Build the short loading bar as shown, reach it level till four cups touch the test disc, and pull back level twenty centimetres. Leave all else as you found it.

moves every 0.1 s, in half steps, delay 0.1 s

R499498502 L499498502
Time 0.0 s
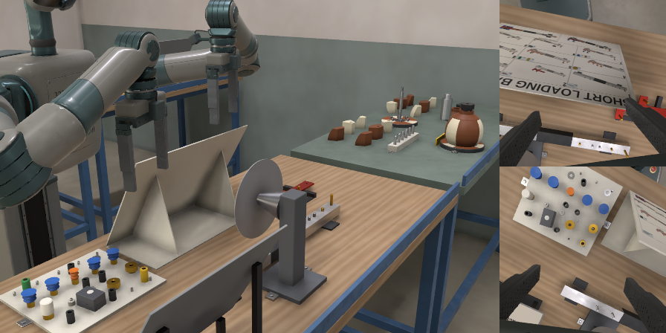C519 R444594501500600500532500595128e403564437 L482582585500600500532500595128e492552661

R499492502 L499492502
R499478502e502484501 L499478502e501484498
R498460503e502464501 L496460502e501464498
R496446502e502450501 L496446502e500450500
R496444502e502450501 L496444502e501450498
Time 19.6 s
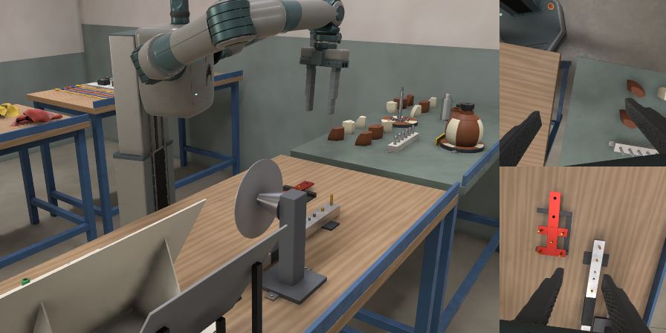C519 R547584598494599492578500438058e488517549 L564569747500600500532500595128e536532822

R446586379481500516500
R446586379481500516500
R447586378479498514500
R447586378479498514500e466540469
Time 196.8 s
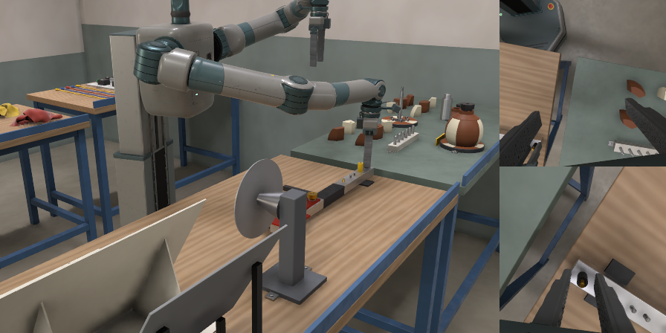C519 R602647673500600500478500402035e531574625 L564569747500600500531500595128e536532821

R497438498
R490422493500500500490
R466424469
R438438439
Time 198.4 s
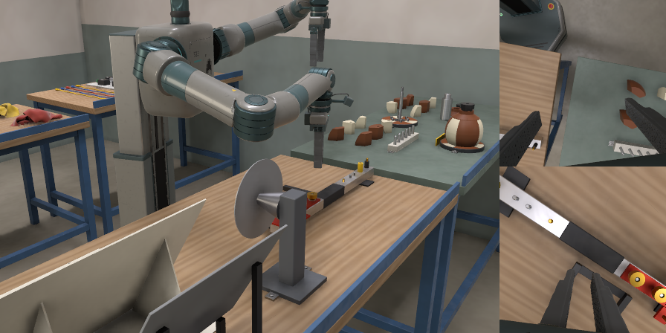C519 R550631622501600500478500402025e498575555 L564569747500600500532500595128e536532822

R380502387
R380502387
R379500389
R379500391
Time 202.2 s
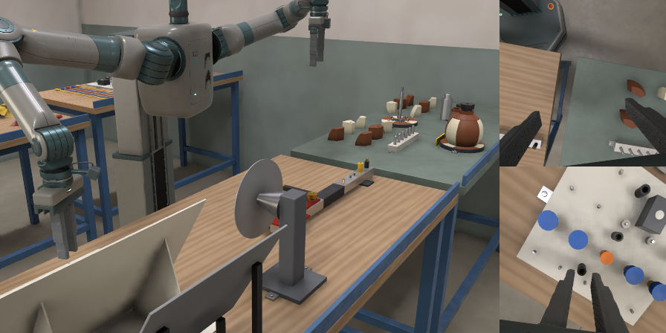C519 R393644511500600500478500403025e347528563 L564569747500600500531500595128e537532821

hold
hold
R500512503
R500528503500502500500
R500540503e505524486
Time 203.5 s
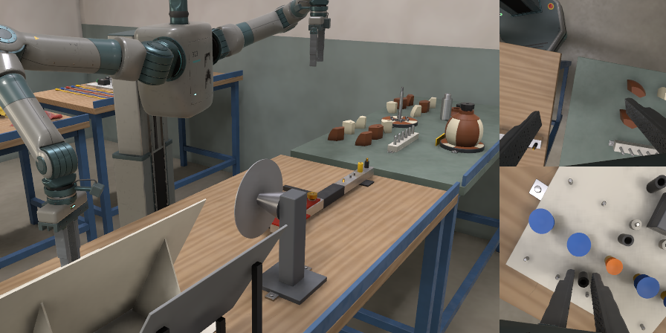C519 R394654511500600500477500403025e349532559 L564569747500600500531500595128e537532821

hold
hold
hold
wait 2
R499482502
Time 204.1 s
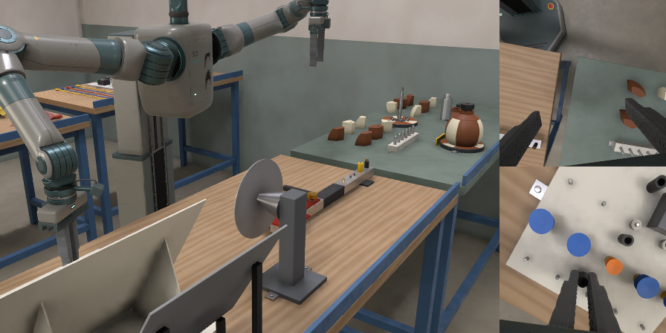C519 R394654511500600500477500403014e349532559 L564569747500600500531500595128e537532821

R499462502
R497436500
R500416503e482466531
R517402510e484462531
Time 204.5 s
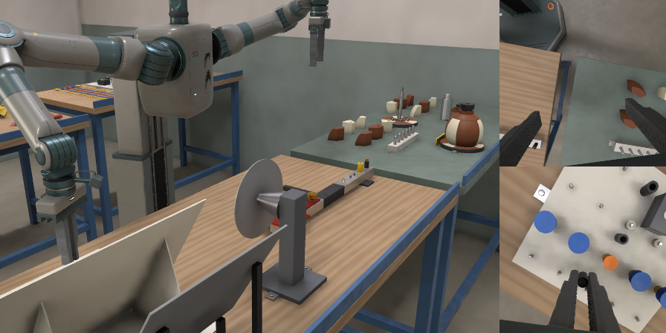C519 R393647511500600500477500403014e348530560 L564569747500600500531500595128e537532821

R543400522e489464524
R581424539
R614456551
R637482561
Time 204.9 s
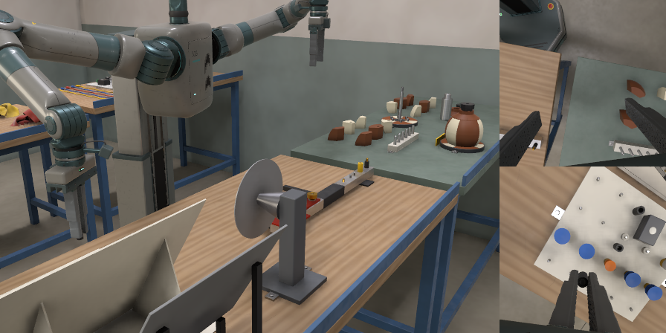C519 R402632515500600500477500403014e346524565 L564569747500600500531500595128e537532821

R645494564501498498500e554516438
R644496565e560530433
R644494565e566540429
R644492565e578546423
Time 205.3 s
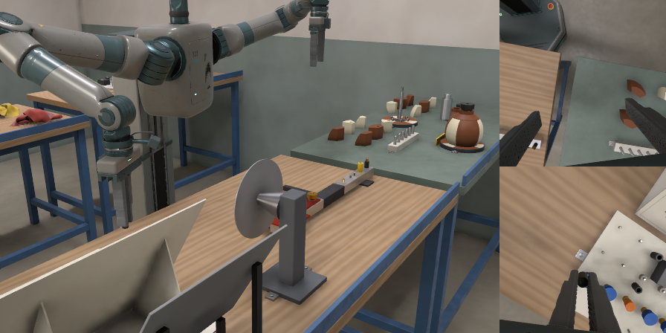C519 R427631525499600500477500403014e355525555 L564569747500600500532500595128e537532821

R644494565e590554420
R644494565e603564420
R644494565
R644494565
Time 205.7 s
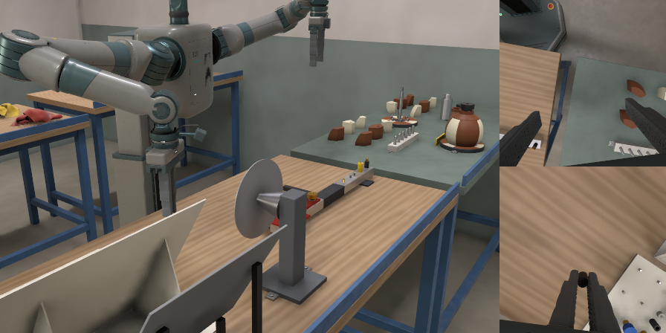C519 R452630536500600500477500403014e370534541 L564569747500600500531500595128e536532821

R644494565
R644494565
R646494565
R645494564e669582465
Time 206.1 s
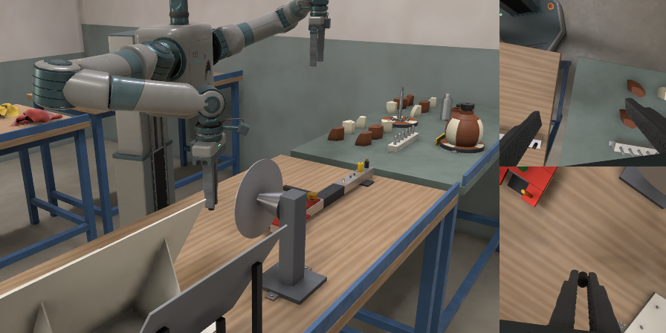C519 R477629547500600500477500403014e392548529 L564569747500600500532500595128e536532821

R644494565498498499500
R644492565
R644492565
R644492565
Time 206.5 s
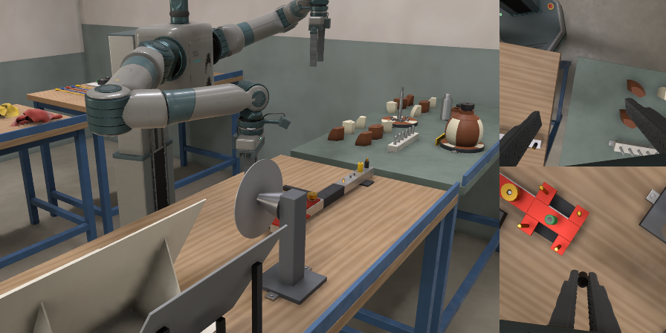C519 R503628558500600500478500402014e421561524 L564569747500600500531500595128e536532821

R640494563
R625498557
R606504549
R572514534e579514525
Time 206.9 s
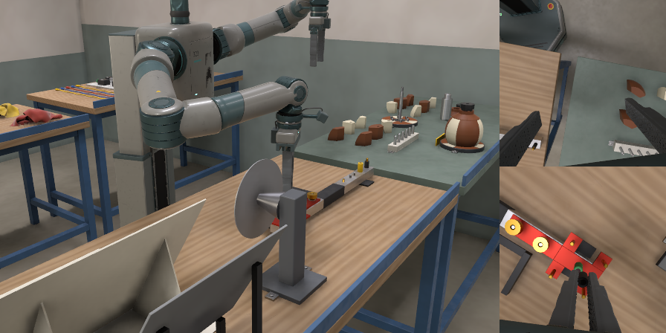C519 R526628568499600500478500402014e450570528 L564569747500600500531500595128e536532822

R540520520
R514516508
hold
hold
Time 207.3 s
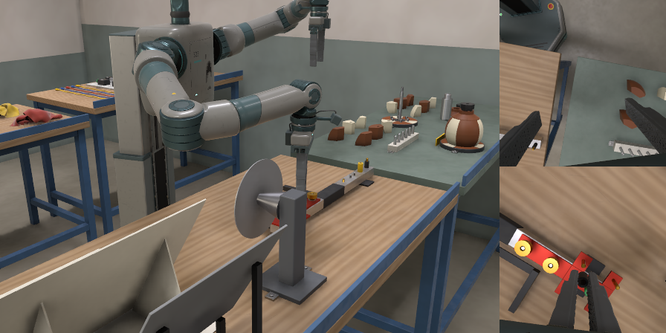C519 R534631572500600500478500402014e460572531 L564569747500600500531500595128e536532822

hold
hold
R506510499
R512520497
R512528497
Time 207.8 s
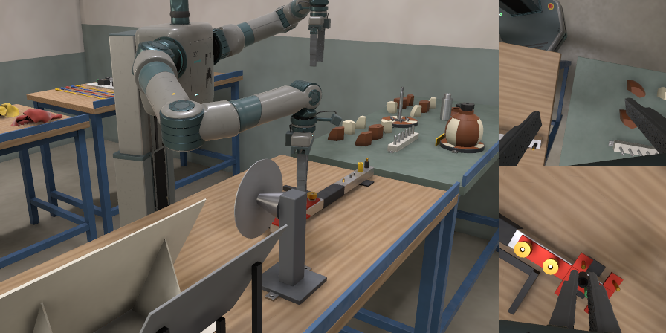C519 R535632572500600500478500402014e460572531 L564569747500600500531500595128e536532822

R508526496
R501526498
R500524500
R497532500
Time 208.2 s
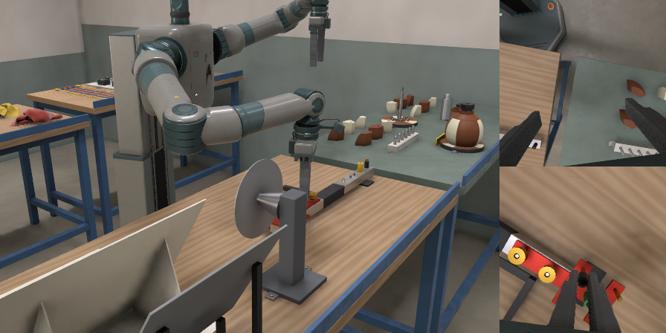C519 R536637571500600500478500402014e461574532 L564569747500600500531500595128e536532822

R497540500
R497550500
R500538500
R498522499
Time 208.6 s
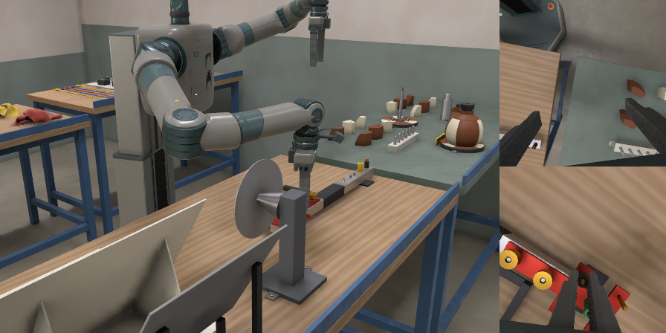C519 R536644571500600500478500402014e461577532 L564569747500600500531500595128e536532822

hold
hold
hold
hold
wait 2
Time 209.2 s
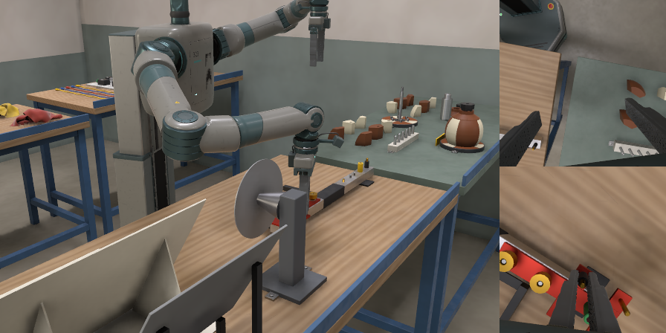C519 R536646571500600500478500402014e460579533 L564569747500600500531500595128e536532822

hold
hold
R498498499500498500521
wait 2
R497500500
R497490500
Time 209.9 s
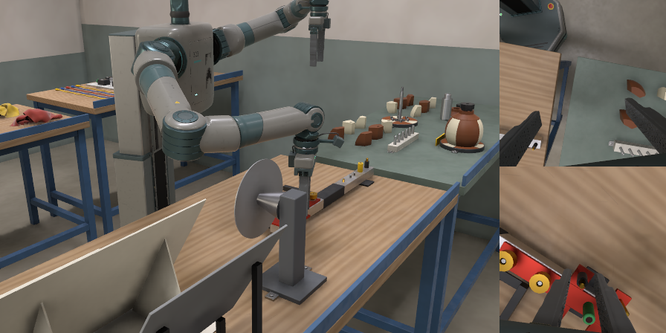C519 R536646571500600500479500402035e460579533 L564569747500600500531500595128e536532822

R497474500
R497452500
R496432499
R472428487500496500490
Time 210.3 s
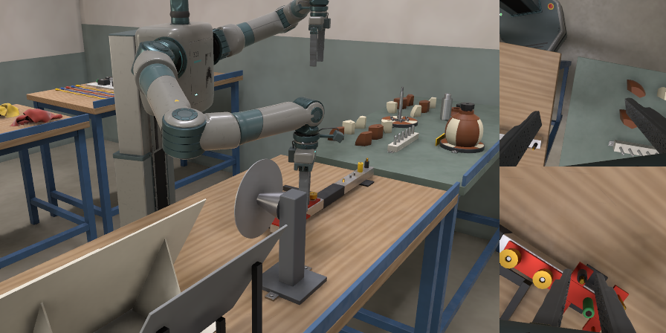C519 R536641571500600500479500402035e460577532 L564569747500600500531500595128e536532822

R436438465500490500500
R398460443500486500500
R373478429502482501500
R363492422502480501500
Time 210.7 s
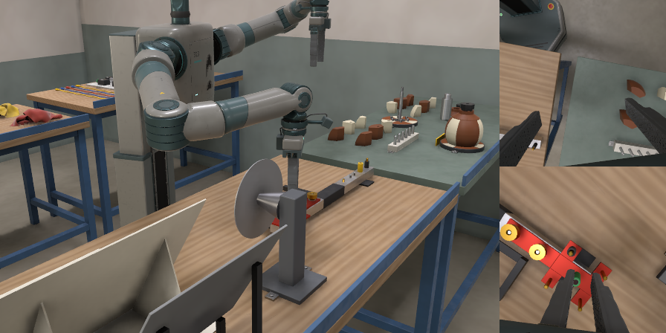C519 R525631565501600499485500401025e451571528 L564570747500600500532500595128e536532822

R361498418502478501500
R365500413500478500500
R366502412500476500500
R369502409502476501500
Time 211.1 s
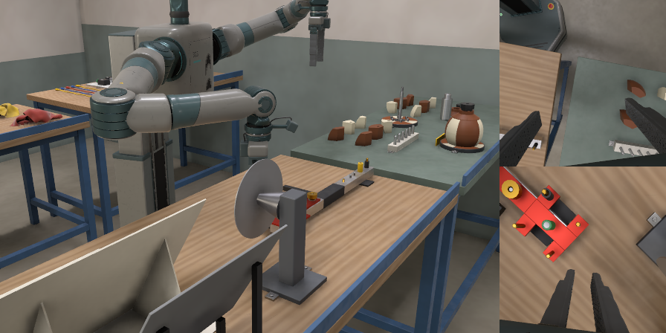C519 R502631550501600500498500400025e424563524 L564569747500600500531500595128e536532822

R373502407500476503500
R375504401499478502500
R379504399499478502500
R379504394500478500500
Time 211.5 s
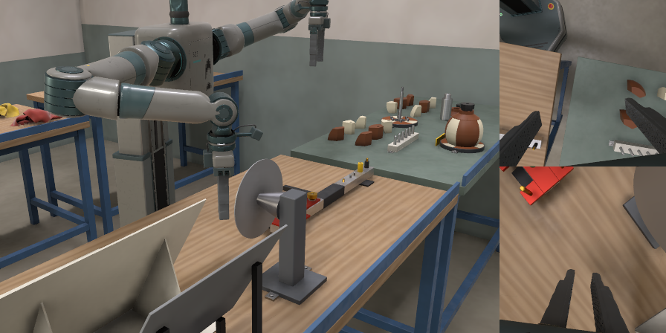C519 R480632534500600500512500401025e399552527 L564569747500600500531500595128e536532821

R381504395500476500500e410446537
R379506394500476500500e422454537
R382504394500476500500e431462536
R381504393500478500500e443466532
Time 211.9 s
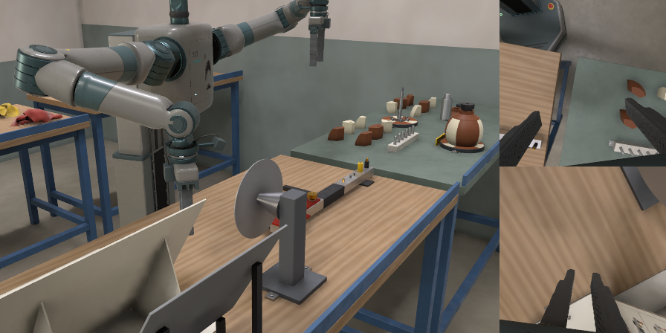C519 R459633515500600501526501403025e382541533 L564569747500600500531500595128e536532821

R382504394497476500500e454474528
R381506395497476500500
R381506395497476500500
R393516407499480502500
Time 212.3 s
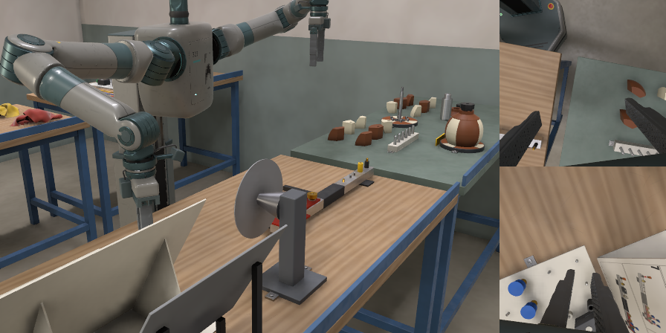C519 R439635497500600501539500408025e373536539 L564569747500600500531500595128e536532821

R412534424499484502500
R440548450499488502500
R468548473
R487534490
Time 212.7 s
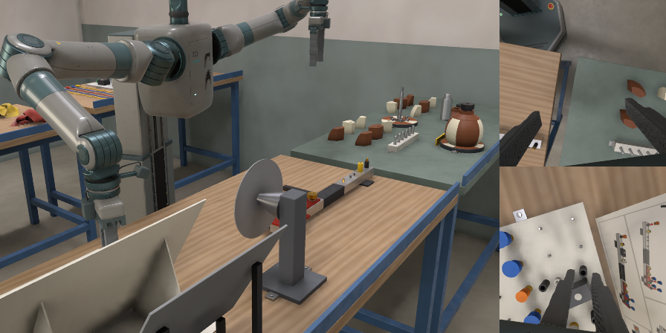C519 R425641484500600501547501412025e372536539 L564569747500600500531500595128e536532821

R496516499
hold
hold
hold
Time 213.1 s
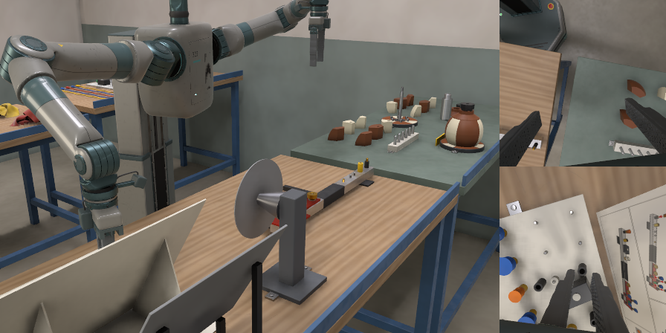C519 R424644483500600500548500412025e373537538 L564569747500600500532500595128e536532821

hold
hold
hold
R499496504
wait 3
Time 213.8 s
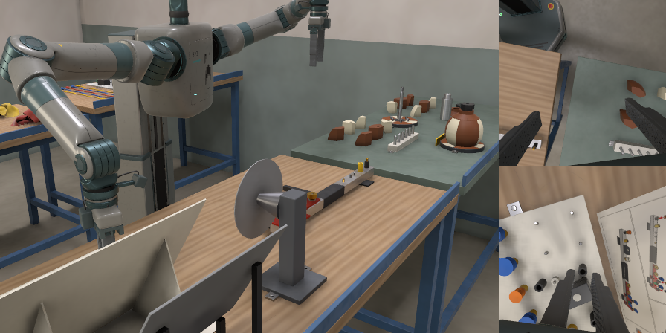C519 R424644484500600500548500412025e373537539 L564569747500600500531500595128e536532821

R500512503
R500528503
R499542504
R500544503e512520491
R498536503
